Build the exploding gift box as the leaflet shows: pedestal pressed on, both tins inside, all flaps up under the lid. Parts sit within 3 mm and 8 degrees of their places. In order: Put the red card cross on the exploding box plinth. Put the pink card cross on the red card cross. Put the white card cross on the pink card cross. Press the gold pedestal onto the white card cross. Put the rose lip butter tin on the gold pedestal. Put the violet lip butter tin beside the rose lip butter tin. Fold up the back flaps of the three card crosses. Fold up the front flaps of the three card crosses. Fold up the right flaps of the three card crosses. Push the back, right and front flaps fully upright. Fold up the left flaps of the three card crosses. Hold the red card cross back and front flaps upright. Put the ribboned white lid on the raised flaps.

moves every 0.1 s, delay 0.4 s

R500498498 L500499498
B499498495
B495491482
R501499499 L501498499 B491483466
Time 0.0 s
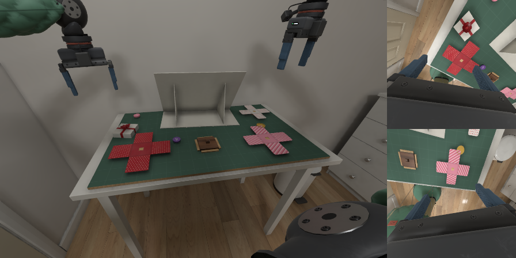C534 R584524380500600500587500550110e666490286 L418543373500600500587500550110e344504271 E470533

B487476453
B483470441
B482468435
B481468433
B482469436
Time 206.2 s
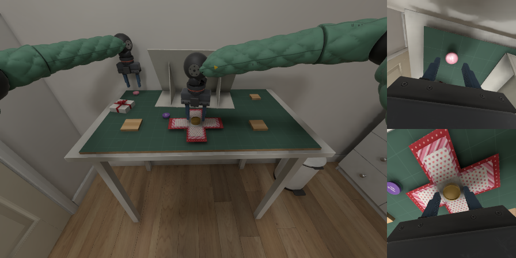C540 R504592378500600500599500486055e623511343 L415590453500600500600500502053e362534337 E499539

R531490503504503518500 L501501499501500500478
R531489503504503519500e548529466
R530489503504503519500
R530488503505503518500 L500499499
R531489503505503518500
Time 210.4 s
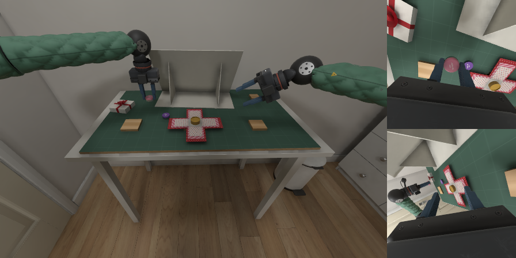C540 R549570385422557526554582482060e685546286 L454580400499600500600501502035e351525327 E499539

L551503477
L549502477
L543503480
L533504484e526501515
L518510490e517504510
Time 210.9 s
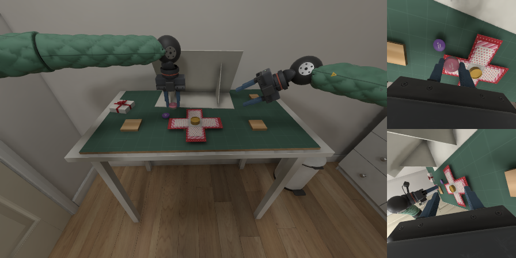C540 R549570385422557526554582482060e685546286 L482583388499600500600501503035e366522338 E499539

L506513496
L501509498
hold
hold
hold
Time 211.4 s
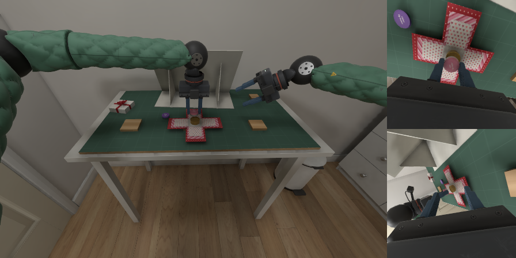C540 R548570385422557526554582482060e684546286 L502587379499600500600501503035e380521347 E499539

L500502499
L500505500
L500506500
L499505500
L499503499
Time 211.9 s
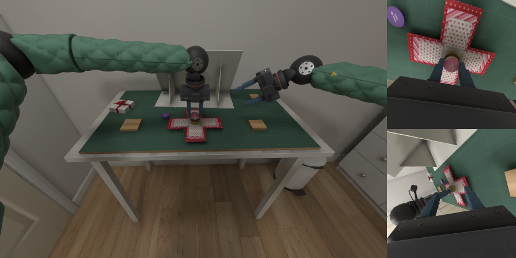C540 R548570385422557526554582482060e685546286 L503588378499600500600501502035e381522347 E499539

L499500499501500500512
hold
hold
hold
hold
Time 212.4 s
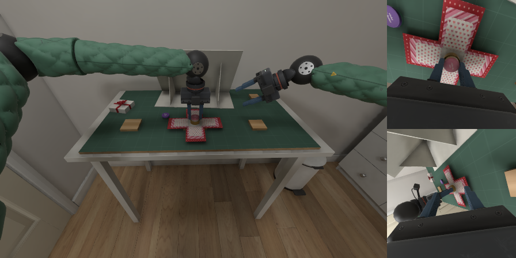C540 R548570385422557526554582482060e685546286 L503592379499600500600501502035e381524348 E499539

hold
R491502503 L499489499
R482507508 L498480499
R472513514 L494475501
R465517520 L488476504500500499506e495492495
R460519522 L476486509
R458520522e470499546 L464496514
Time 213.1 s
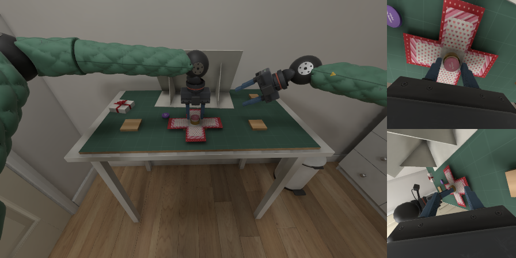C540 R547570385422557526554582482060e684546287 L503590379499600500600501502047e381523348 E499539

R459520522500501499500 L456503517
R463516520 L454504519
R472513515 L455504518500500500500e474511486
R481508510 L458505516e478509487
R491502504 L468503512
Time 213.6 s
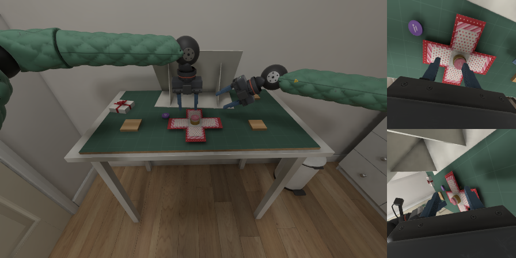C540 R528581396422557525554582482060e673545307 L493582383500600500600500502053e373521342 E499539

L477502508500500500500
L488500504
R500499499
hold
hold
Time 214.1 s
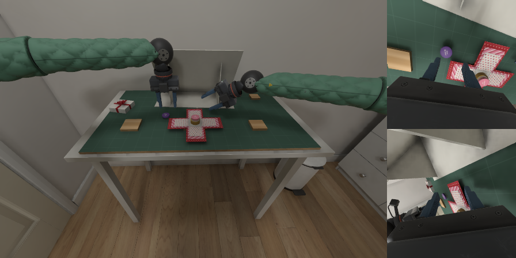C540 R516587403423558526555582482060e664545320 L472585392500600500600500502053e359525334 E499539

hold
hold
L500508499
L500517499
L499523500
L499523500500500500500e504511506
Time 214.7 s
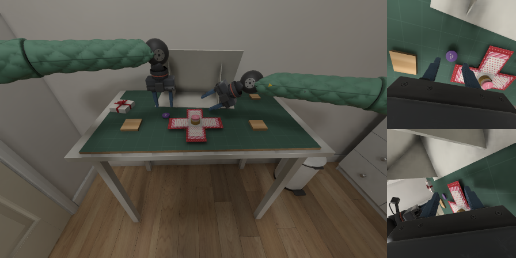C540 R516587404423558526555582482060e664545320 L469585393500600500600500502053e357526333 E499539

L500521499
L500515498
L499508498
L499502499
hold
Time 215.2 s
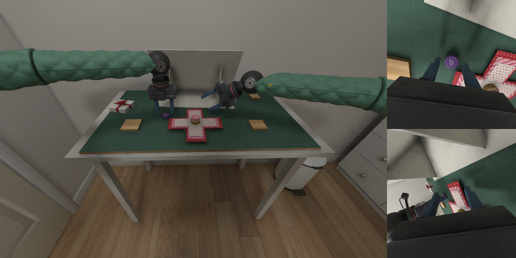C540 R516588404423558526555582482060e664545320 L469596394500600500600500502053e357530334 E499539

L500498499500500500478
hold
hold
L499499499
hold
hold
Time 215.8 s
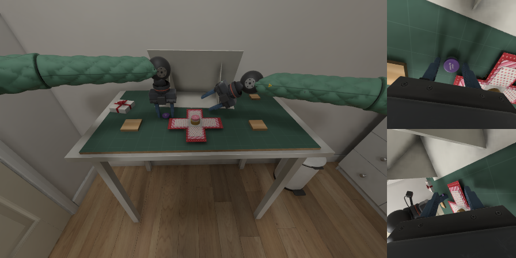C540 R516588403423558526555582482060e664545320 L469599393500600500600500502053e358532334 E499539

L499499499500500500495
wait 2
L500490499
L500481499
L504473497
L510470494e511487505
L523475489e518487510
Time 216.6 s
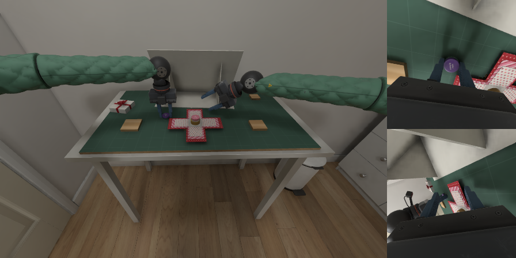C540 R516588404423558526555582482060e664545320 L469599393500600500600500502035e357532334 E499539

L535483484e525491516
L542488482e530492519
L543488481
L544488479
L541489481
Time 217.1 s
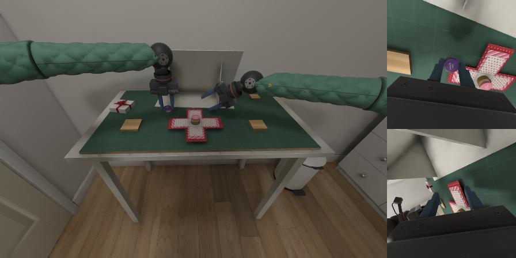C540 R516587404423558526555582482060e664545320 L474587391500600500600500502035e361526335 E499539

L532493485
L522498489e519499510
L511505493
L504510497
L500508499
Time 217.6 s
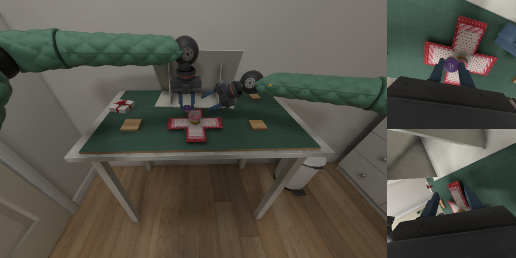C540 R516587403423558526554582482060e663545320 L497582381500600500600500502035e376520344 E499539

L499502499
hold
hold
L499502499
L499505499
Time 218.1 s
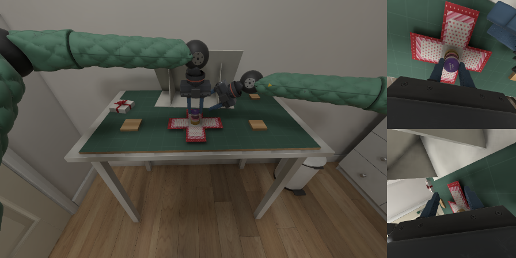C540 R516588403423558526555582482060e663545320 L503585378500600500600500502035e381520346 E499539

L499507499
L499505499
L499502499
L499500499500500500512
hold
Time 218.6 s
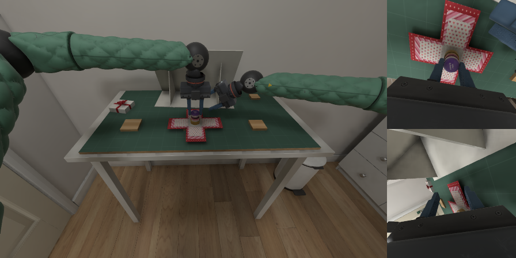C540 R516588404423558526554582482060e663545320 L503586378500600500600500502035e381521347 E499539

hold
hold
hold
hold
L500489498
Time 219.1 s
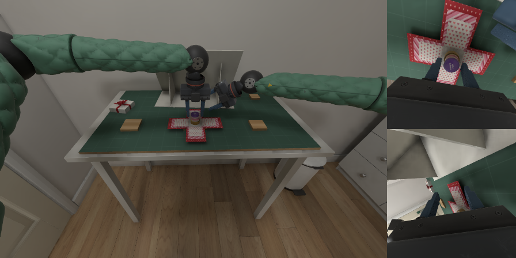C540 R516587403423558526554582482060e663545320 L503588378500600500600500502047e381522347 E499539

L500481498500500499460
L499481499501500498460
L499486499501500495460
L500491499500500490500e488509496
L500496500500500487500
L500497499501500484500
L501496499501500482500
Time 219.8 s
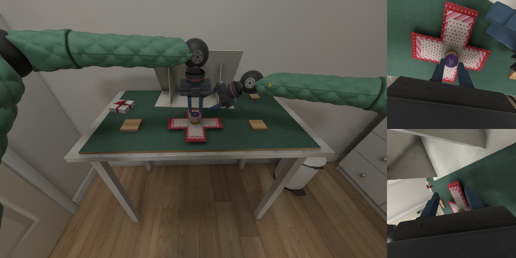C540 R516587403423557526554582482060e663545320 L503583378501600500600499502019e380520346 E499539

L501495499500500482500
L501495499500500482500
L500497499501499484500
L500498499501500487500
L500501499500500492500
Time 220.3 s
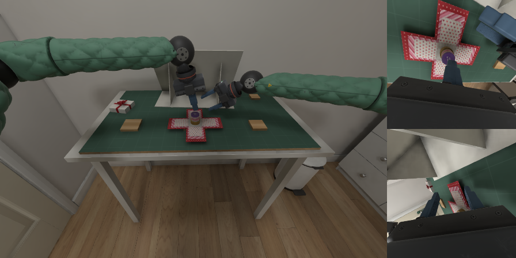C540 R516588404423558526555582482060e663545320 L504580378526597501597474502000e369528341 E499539

L500506499e496510499
L500508499500500499500e500506501
L500509499
L499508499
L499506499
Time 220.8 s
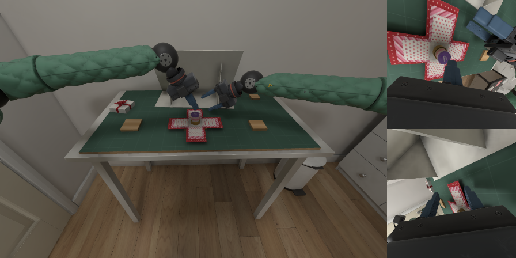C540 R516588404423558526555582482060e664545320 L505580378549587502587451502000e359540337 E499539

L499503499
hold
hold
R494507499
R488515499
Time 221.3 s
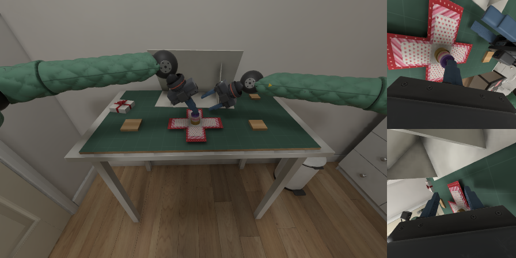C540 R516588404423558526554582482060e664545320 L505584378550587501587450502000e358541336 E499539

R484512499
R483503499
R484498498e486498514
R485497498500499500500e487498513
R484496501501498500500
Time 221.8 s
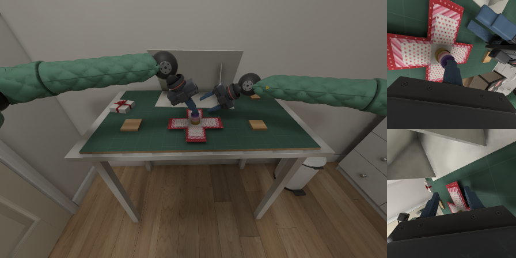C540 R514591404423558526555582482060e662546322 L505584379550587502587450502000e358542337 E499539

R484494503500496500500
R488487501500492500500
R493481496500489500500
R497477490500487500500
R499476483500485501500
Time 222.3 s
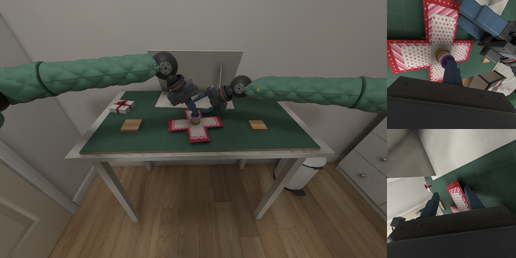C540 R505592404422557525555582483060e657544327 L505585378550587502587450502000e358542337 E499539

R501480477500485501500
R502486473500487501500e500510500
R502491475500492500500
R502495479500496500500
R501498484
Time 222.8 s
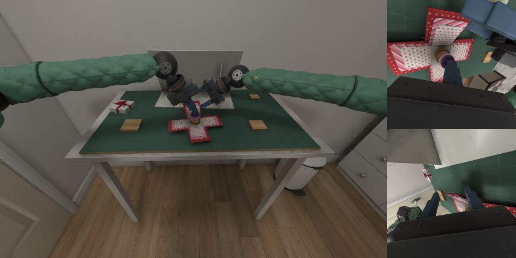C540 R502583401419558509557582494061e654550330 L505585378550587501587450502000e358542336 E499539

R502499489
R512499493
R522499495
R524500490
R518503480e515503483 Le502504502
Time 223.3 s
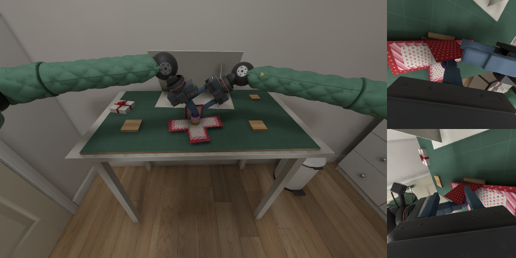C540 R504580390418557498557582502060e657551327 L505585378550587502587450502000e358542337 E499539

R510506467e514501483
R505509457e516503481
R504510452e516504480
R504510452e514504481
R502511457e512506484
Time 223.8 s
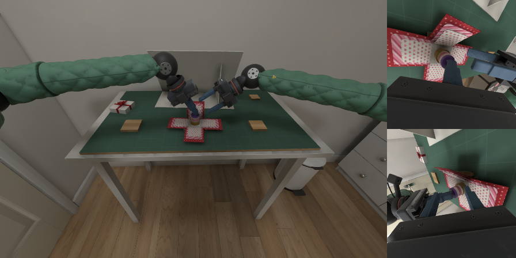C540 R513581384418557498557582502060e665553318 L505585378550587502587450502000e358542336 E499539

R499510466e506504491
R494513480
R489515491
R486510497
R484503498
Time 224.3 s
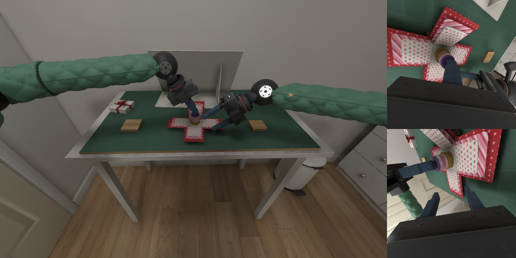C540 R516587361418557498557582502060e674553307 L505585379550587502587450502000e358542337 E499539

R484499499
R484498499
R485496498e488496515
R484493498
R489487498
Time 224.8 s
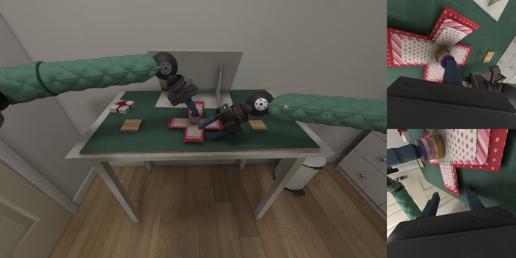C540 R509593355418557498557582502060e671554312 L505585379550587501587450502000e358542337 E499539

R494481500
R498477505
R500477511
R501482517e496496505
R502486521e495498506
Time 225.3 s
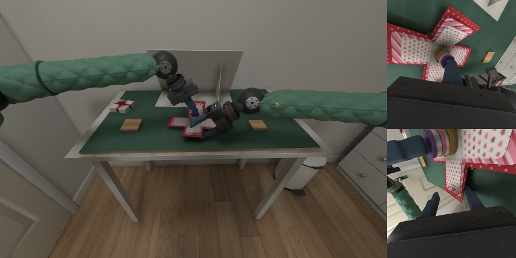C540 R503590355418558498558582501061e667551316 L505584379550587501587450502000e358541337 E499539

R502492520
R502496518
R501499514
R499499509
R498499505
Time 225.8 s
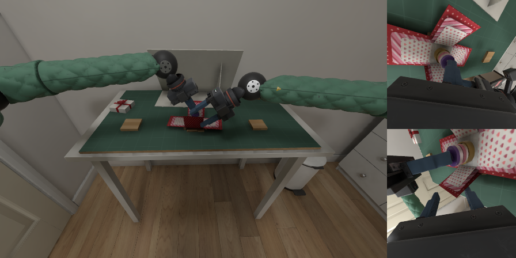C540 R504579363418557498557582502060e665547318 L505584379550587502587450502000e358541337 E499539

hold
R499499499
hold
hold
R512498499
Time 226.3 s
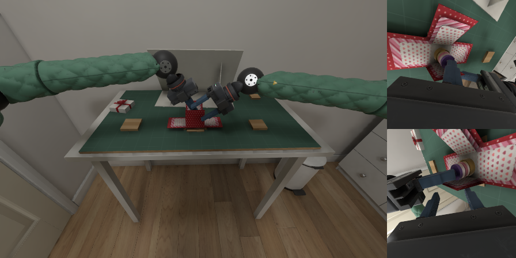C540 R504579369418557497557582501060e664548319 L505584379550587501587450502000e358541337 E499539

R527499501500500500470
R539504505e519511476
R543510510e520511474
R544515515
R539518518501501500500
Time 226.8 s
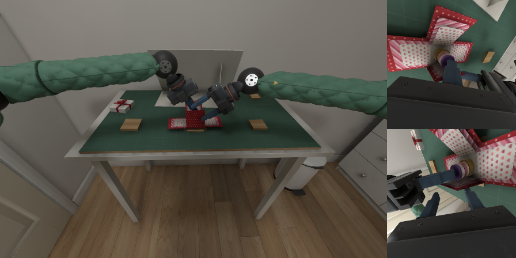C540 R506579369418557498557582502060e666549318 L505584379550587501587450502000e358541337 E499539

R533519517
R525517512
R510517506
R497517503
R490511500e492502512
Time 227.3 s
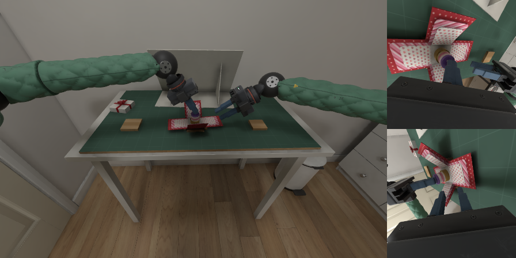C540 R528585376418557498557582502030e676555304 L505584379550587502587450502000e358541337 E499539

R487504499
R486499498
R486497498
R489488499
R491479499
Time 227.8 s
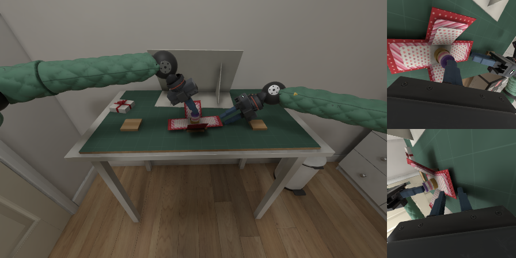C540 R533595379418557499557582502030e677559302 L504584379550587501587450502000e358541337 E499539

R489474499
R485475499
R481477499e488491517 Le502504502
R478479499e486490519
R476484498e486493519
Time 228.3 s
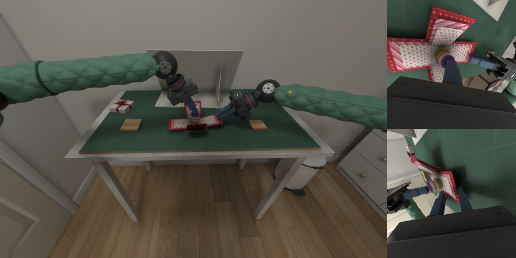C540 R527591379418557499557582502030e674558306 L504584379550587501587450502000e358541337 E499539

R475488498e483495521
R477494498e486498518
R480496499e486500517
R484499499e488500514
R491500499e492501509
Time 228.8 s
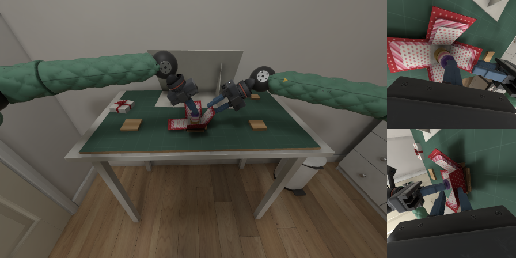C540 R517580379418557499557582502030e669552313 L505584379550587502587450502000e358541337 E499539

R505500499
R520499499
R534500499
R542500500e520509474
R541500500e518506475
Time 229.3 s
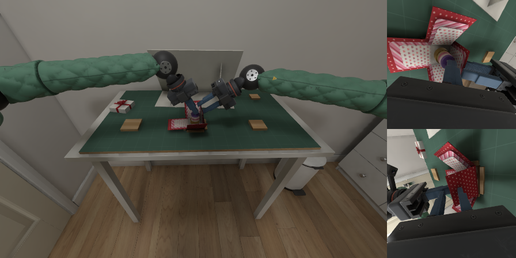C540 R508579379418557499557582502030e664549319 L505584379550587502587450502000e358541336 E499539

R534500500497502500500
R519500500482512499500
R505499500466523499500
R499499499459529499500e496485504
R499499499457530499540
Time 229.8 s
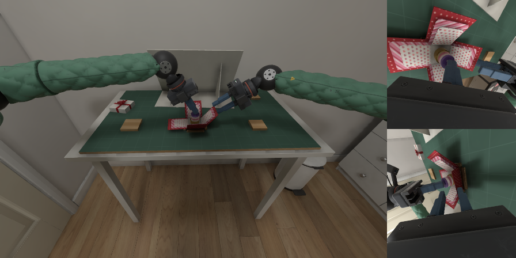C540 R527580379418557499557582501030e675554305 L505585379550587502587450502000e358541337 E499539

R499498499457530499540
R499499499457530499540e496484504
R499499499457530498540
R499498499460528498540
R499498499476517499540
